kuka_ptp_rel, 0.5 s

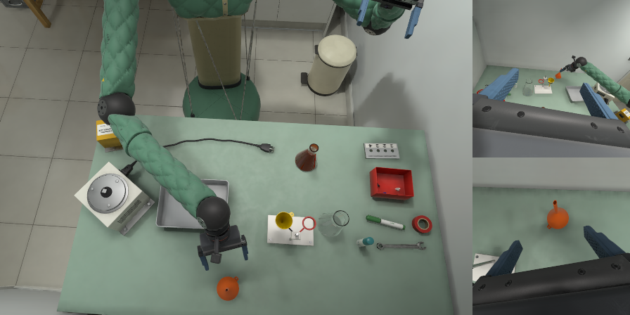R joints 62 13 -54 69 -145 75 33, 1055 -5 161, 54 9 -84, 17 -99 0, 110. L joints 11 49 36 143 -106 76 15, 551 434 541, 90 -38 -24, -38 -92 3, 110. Torso joints 784. Camera 1094 29 1149, -35 2 -94, 8 100 -1

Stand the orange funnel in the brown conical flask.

R: PTP_REL {A1 1.10, A2 -1.35, A3 -0.02, A4 -4.52, A5 0.50, A6 -2.14, A7 -1.88}
L: PTP_REL {A1 -0.03, A2 -0.02, A3 0.01, A4 -0.04, A5 0.00, A6 -0.01, A7 -0.05}
